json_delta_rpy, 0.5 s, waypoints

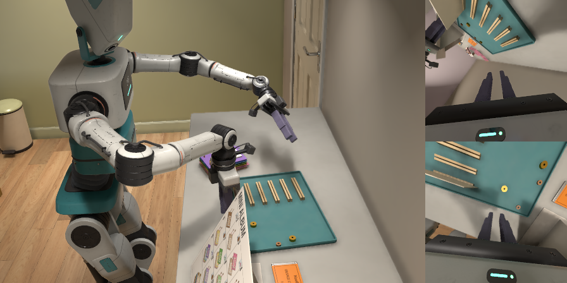R 431 -296 890, 0 0 -100, 26 -97 0, 19. L 674 -31 986, 27 -89 -38, 61 46 -64, 22. Base. Camera 387 -1418 1761, 1 87 -49, 100 -5 -6

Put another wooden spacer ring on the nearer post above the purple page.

{"right": {"position": {"x": 43.5, "y": -63.3, "z": -28.8}, "rotation": {"roll": -0.3, "pitch": -0.5, "yaw": -0.8}}, "left": {"position": {"x": 0.5, "y": 0.4, "z": 0.6}, "rotation": {"roll": -0.2, "pitch": 0.3, "yaw": 0.2}}}
